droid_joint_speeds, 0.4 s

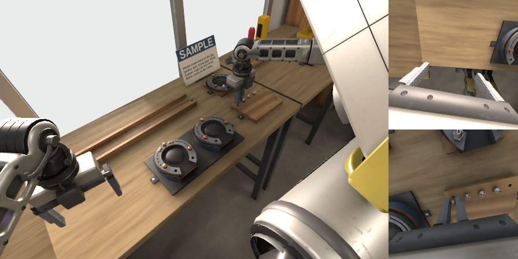R joints 86 40 -93 74 -91 84 -152, 539 -254 50, 0 0 -100, 11 -99 0, 13. L joints 98 78 -85 117 -83 101 -142, 361 343 167, -1 0 -100, -3 -100 0, 110. Torso joints 404. Base. Camera 62 246 582, 60 -35 -72, -56 -83 -6

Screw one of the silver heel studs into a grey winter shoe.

[0.21, -0.12, 0.05, 0.32, 0.10, 0.21, 0.43, 1.00, 0.00, 0.00, 0.00, -0.01, 0.00, 0.00, 0.00, 0.00, -0.001, 0.000, 0.000, 0.000]
